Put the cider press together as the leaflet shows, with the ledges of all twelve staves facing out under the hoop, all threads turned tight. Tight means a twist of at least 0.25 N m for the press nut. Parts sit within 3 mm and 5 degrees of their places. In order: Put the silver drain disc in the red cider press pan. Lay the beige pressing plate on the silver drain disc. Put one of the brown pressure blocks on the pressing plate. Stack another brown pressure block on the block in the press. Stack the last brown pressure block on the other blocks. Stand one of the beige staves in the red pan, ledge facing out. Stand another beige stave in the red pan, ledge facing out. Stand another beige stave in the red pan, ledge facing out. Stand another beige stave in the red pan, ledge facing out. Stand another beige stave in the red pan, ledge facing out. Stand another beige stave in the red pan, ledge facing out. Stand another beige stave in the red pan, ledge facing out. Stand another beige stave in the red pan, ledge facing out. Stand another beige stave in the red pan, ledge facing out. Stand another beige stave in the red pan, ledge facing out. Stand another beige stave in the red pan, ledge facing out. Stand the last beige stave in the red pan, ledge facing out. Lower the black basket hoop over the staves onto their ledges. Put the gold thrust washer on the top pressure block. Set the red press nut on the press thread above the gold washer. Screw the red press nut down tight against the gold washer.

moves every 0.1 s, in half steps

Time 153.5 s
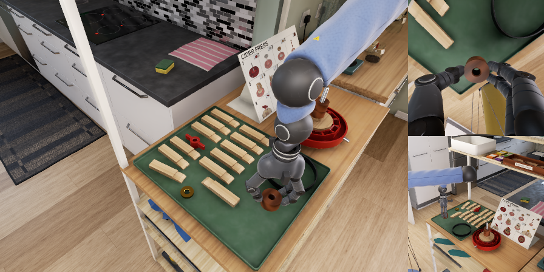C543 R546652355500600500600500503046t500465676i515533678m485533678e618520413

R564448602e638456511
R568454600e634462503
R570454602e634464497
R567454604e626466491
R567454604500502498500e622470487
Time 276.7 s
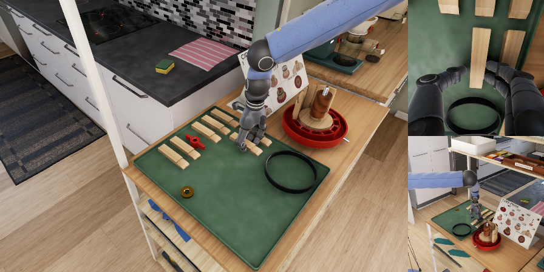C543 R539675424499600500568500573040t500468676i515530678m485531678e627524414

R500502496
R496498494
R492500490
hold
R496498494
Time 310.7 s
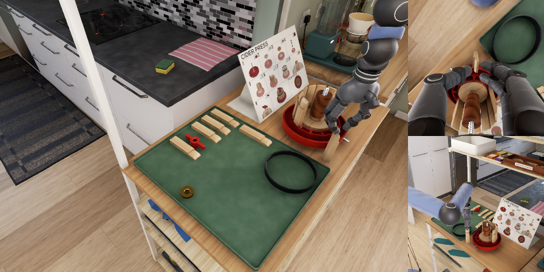C543 R609640410499600501400499496018t500479677i515519678m485519678e714537394

hold
hold
hold
hold
R496500496
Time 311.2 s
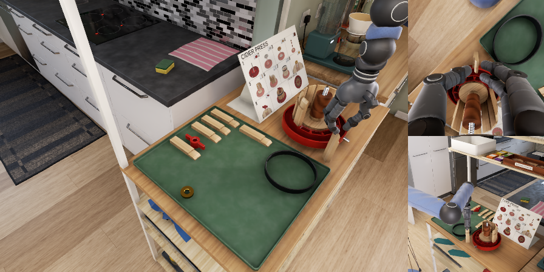C543 R609640410500600500400500497018t500479677i515519678m485519678e712537394

hold
hold
hold
R500500498500502500500
R502504498500504502500e506492496
R502510498e506490496
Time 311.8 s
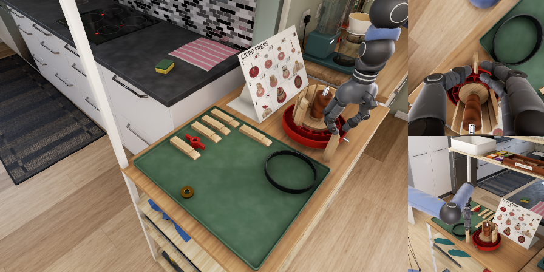C543 R609641410500600500400500498018t500479677i515519678m485519678e713537394

R500516496e500488500
R498524496e498490502
R498526498e494488504
R500520498e498486502
R500514496e500492500
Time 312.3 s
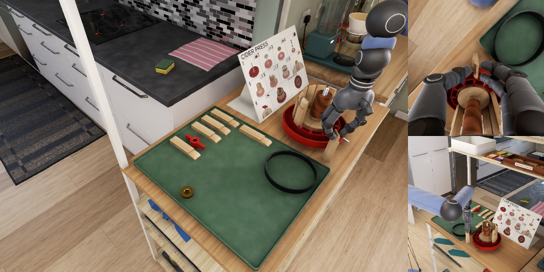C543 R609647410500600500400500498018t500479677i515519678m485519678e711533395

Re504496498
R500500496
hold
hold
Rt500505500i500495500m500495500
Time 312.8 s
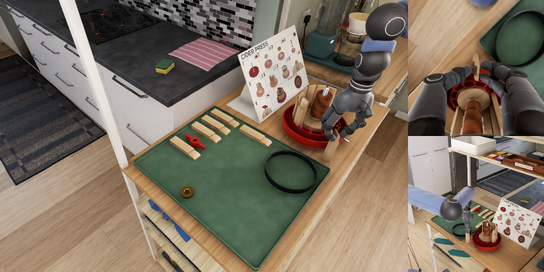C543 R609648410499600500400499498018t500479677i515519678m485519678e711532395

hold
Rt500505500i500495500m500495500
Rt500505500i500495500m500494500
Rt500502500i500495500m500494500
Rt500503499i500498499m500498499
Rt500509496i500494497m500495497
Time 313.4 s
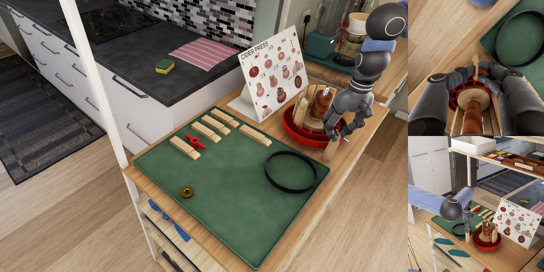C543 R609648410499600500400499498007t500484677i515513678m485513679e711532395

Rt500514493i500491495m500491495
Rt500515493i500490495m500489495
Ri500489496
hold
hold
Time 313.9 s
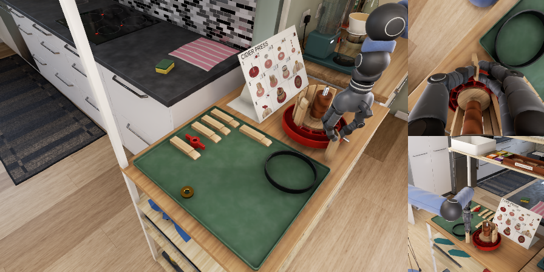C543 R609649410499600500400499498005t500486676i515513678m485513678e711532395

hold
hold
R500494498
hold
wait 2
R502478496e504482498
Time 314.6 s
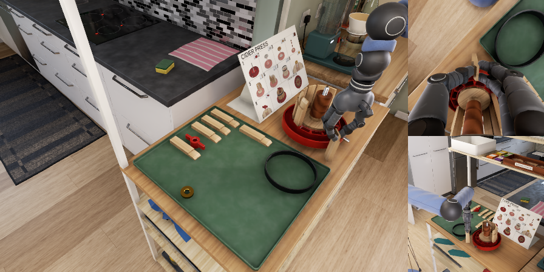C543 R609648410499600500400499498005t500486676i515513678m485513678e711532395

R508454494e512466494
R528428497502494500500e539464479
R550418503500490500500e559470463
R561422536500486502500e561478457
R560436570498486502500e549484465
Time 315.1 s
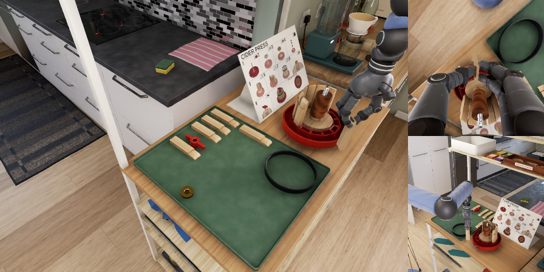C543 R618632412498600501400498492005t500486676i515513678m485513678e722524389

R556454595498486500500e526488481
R545466605500488500500
R535480611500486500500
R525494613500486500500
R507510608502488500500e461480527
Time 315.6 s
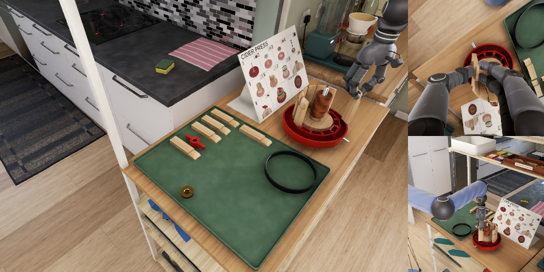C543 R630625440497600498402497479005t500486676i515513678m485513678e723522388

R492524596504490500500e445462535
R482528568504492500500e451474531
R481526538e463496523
R488518514
hold
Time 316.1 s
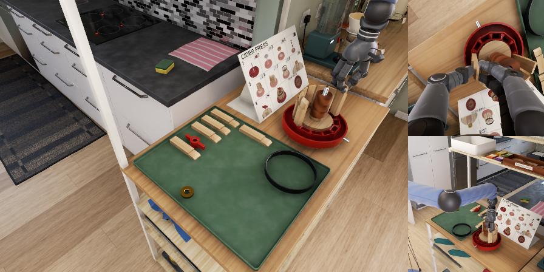C543 R627632456497600498403496474005t500486676i515513678m485513678e713517394

hold
hold
hold
hold
hold
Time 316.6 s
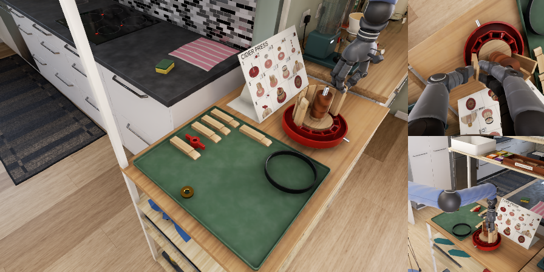C543 R627632456497600499403497474005t500486676i515513678m485513678e713517394

R496498496
hold
R498496496
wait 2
R500498498
R500500498500498500500
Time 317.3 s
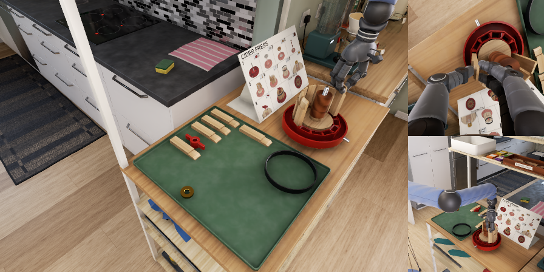C543 R627633456497600499403497474005t500486676i515513678m485513678e713517394

R500502498498498500500
R500502498498498500500
R500504498498498502500
R500506496
R500506496500498500500
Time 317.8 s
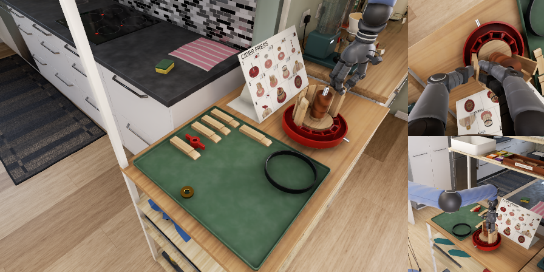C543 R627634457496600498404495472005t500486676i515513678m485513678e713518394

R500506496
R500508496500500500500
R500508496
R498508498
R498506498
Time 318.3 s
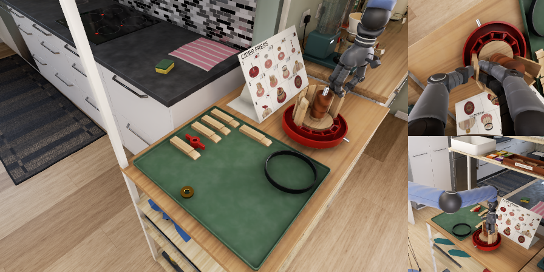C543 R627637457496600497404495472005t500486676i515513678m485513678e712519395

R500508498
R500508496
R500508496
R498508496
R500508496t500513495i500488495m500489496
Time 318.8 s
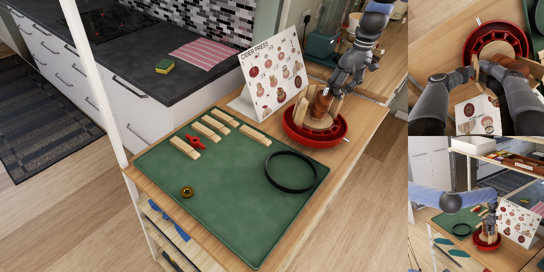C543 R627640457496600497404495472005t500486676i515513678m485513678e711520395

R500506496
R500504498
R500496496
hold
hold
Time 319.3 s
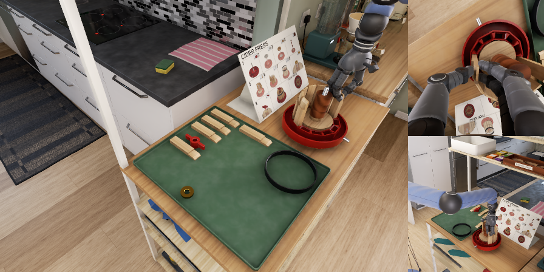C543 R627641456496600497404495472005t500486676i515513678m485513678e712521395

R498496498
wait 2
Rt500509496i500492497m500492497
Rt500503499i500498499m500498499
Rt500499500i500501500m500501500
Rt500498500i500502500m500502500
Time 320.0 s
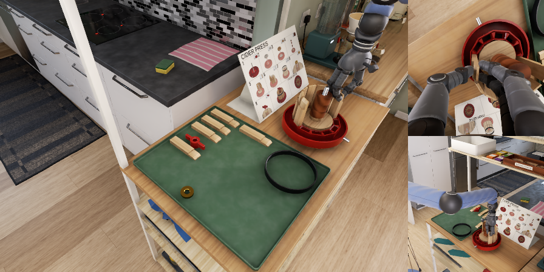C543 R627641457496600497404495472008t500484676i515514678m485515678e712521395

Rt500497500i500503500m500503500
hold
hold
Rt500499500
R500492496
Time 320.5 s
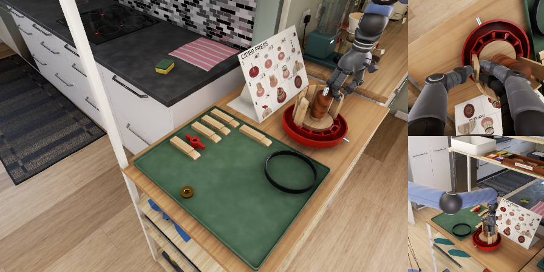C543 R627641457496600497404495472013t500482676i515517678m485517678e712521395

R500472496
R496448498500496500500t500495500i500505500m500505500
R486422504500478500500t500487500i500513500m500513500
R474410509502456500500i500513500
R456416517502432500500t500492500e462462519
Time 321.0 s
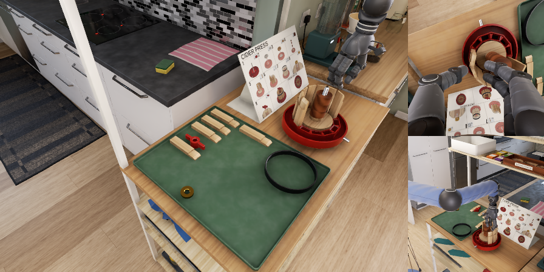C543 R624625458496600498412495452036t500470677i515528678m485528678e711516395

R444434517504412500500e443460527
R430454512504404500500i500501500e433464530
R424468504504402500500
R416484492502402500500
R410500480502402500500e425476528
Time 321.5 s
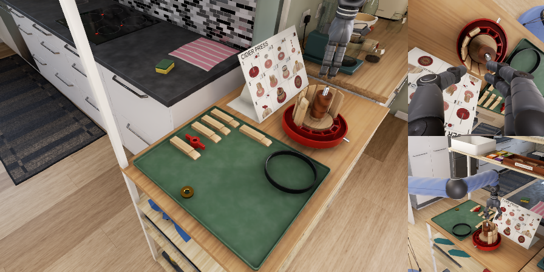C543 R604617460498600497480497402039t500468677i515531678m485530678e696507402

R403514472504402502500e417462526
R401522468504404502500e417468524
R407530468504406502500e419490524
R415536468502410500500e427508522
R419542468502408502500e431518520
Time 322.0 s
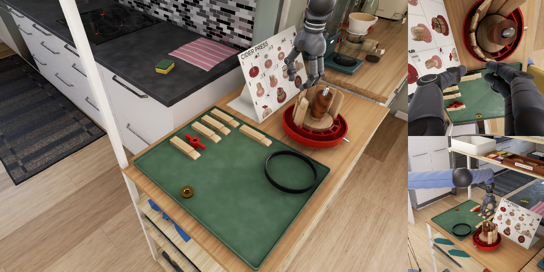C543 R580625453499600498561499421039t500468677i515531678m485530678e675501408

R417548466502404502500
R419554466502402502500
R423556464502402500500
R431560466502404500500e420510512
R435564466502404502500
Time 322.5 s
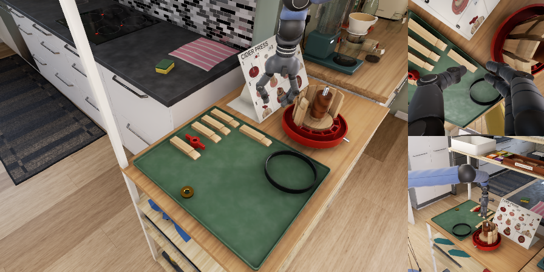C543 R561641444500600499600500496040t500468677i515531678m485530678e654504412

R441570469502402502500
R447574469500402500500
R451578471500410500500e440560509
R457580473502420500500e452572507
R472570481502446502500e470562505
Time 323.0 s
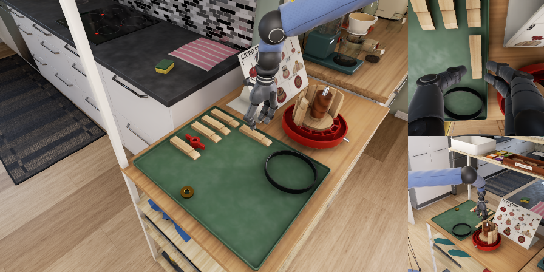C543 R548660438501600500576500565040t500468677i515531678m485530678e636514414

R488552490502474502500
R498526496
hold
hold
hold
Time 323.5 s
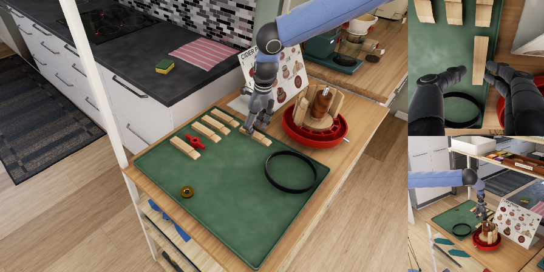C543 R547667437500600500568500573040t500468677i515531678m485530678e634519414

hold
hold
R502496496
R502496496
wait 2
R498504498498500500500
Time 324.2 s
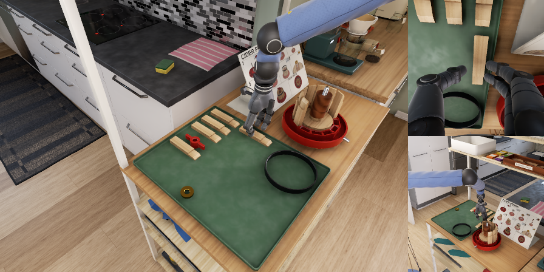C543 R547667437500600500568500573040t500468677i515531678m485530678e635519414

R498512500
R500520500
R500522500
R500520498
R498512496
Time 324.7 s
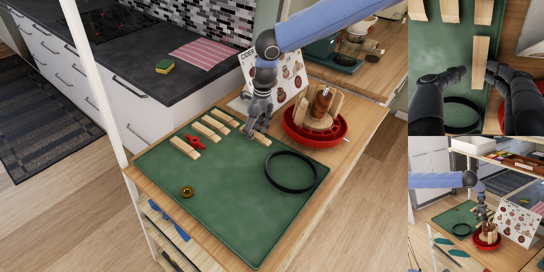C543 R547673438500600499568500573040t500468677i515531678m485530678e633522414

R498506496
R498500496
R492498490
R486498482
R483500478
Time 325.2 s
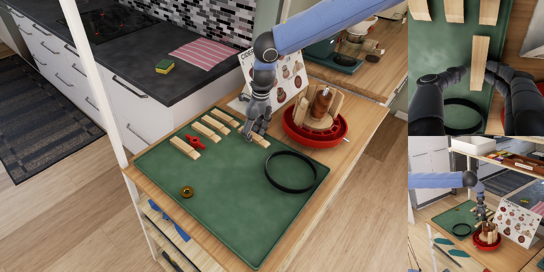C543 R545674435500600499568500573040t500468677i515531678m485530678e632523414

R483500478
R488500486
R496498494
R508494496
R514492494
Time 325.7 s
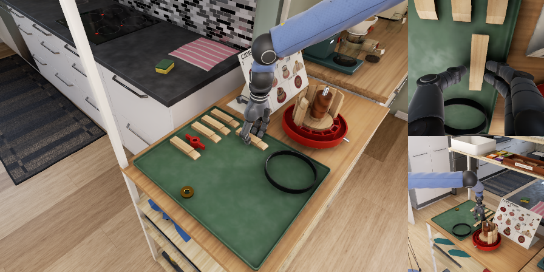C543 R544674433500600499568500573040t500468677i515531678m485530678e631524414

R518492494
R516494494
R510496494
hold
hold
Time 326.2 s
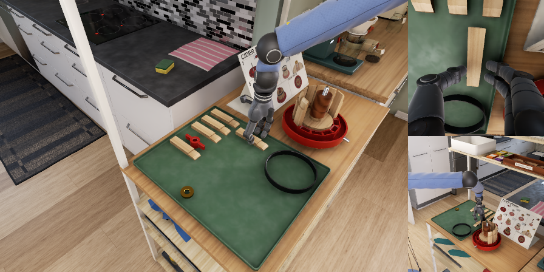C543 R547674433500600500568500573040t500468677i515531678m485530678e634523414

hold
R496496494500502498500
R492498490502504498500
R492502492502504500500
R496508494
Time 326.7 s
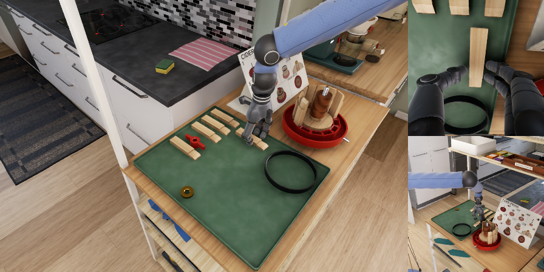C543 R546674432500600500570500572040t500468677i515531678m485530678e632523414

R500508498
R500506498
hold
hold
Rt500505500i500495500m500494500
hold
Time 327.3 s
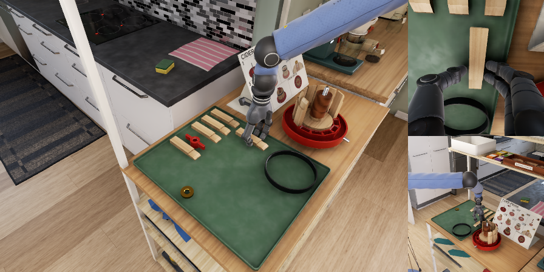C543 R546676432500600500570500572038t500469677i515530678m485529678e632525414

Rt500505500i500495500m500494500
Rt500505500i500495500m500494500
Rt500501500i500495500m500498500
Rt500503499i500498499m500497499
Rt500510496i500494497m500492497
R500500496t500516494i500489496m500488496
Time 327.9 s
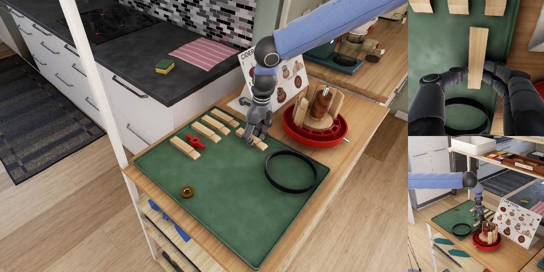C543 R546676432500600500570500572028t500473676i515524678m485523678e632525414

Rt500518494i500487496m500486496
Rm500487495
hold
hold
R502476496500502502500
R508456494498508504500e524472501
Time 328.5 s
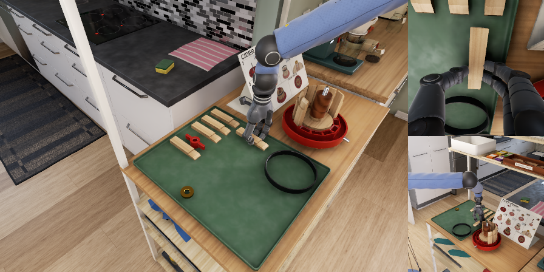C543 R546673432499600500571501571026t500475676i515524678m485523678e633524414

R520446486496524514500e568470500
R537452473491538524500e620492497
R547458469489546532500e658514490
R549462471487548534500e664522482
R547470469487548534500
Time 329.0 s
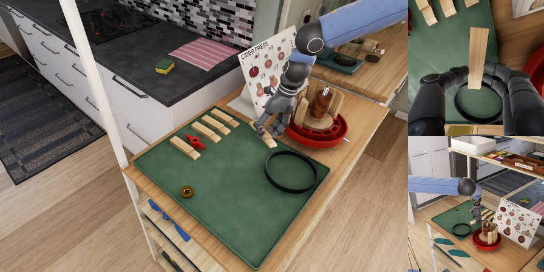C543 R555663426479598496587520545026t500475676i515524678m485523678e664521412

R545470467483548534500
R549478461479548533500
R553476461475550535500
R555476459473550537500
R559480457469550539500
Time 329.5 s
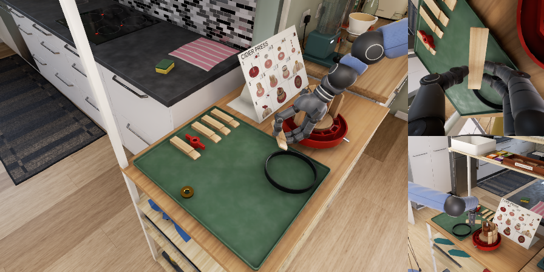C543 R567656417449586495586551499026t500475676i515524678m485523678e704530399

R561484453461550541500
R565486454455550543500
R569488454451548545500
R569488458447544545500
R571490462445538545500
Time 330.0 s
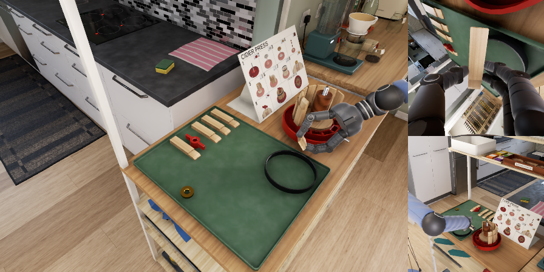C543 R583652406420560494552564443026t500475676i515524678m485523678e736538377

R571494468441534545500
R574502482439530545500
R576508498437526544500
R572512512441520541500
R567516522445514537500e480546516
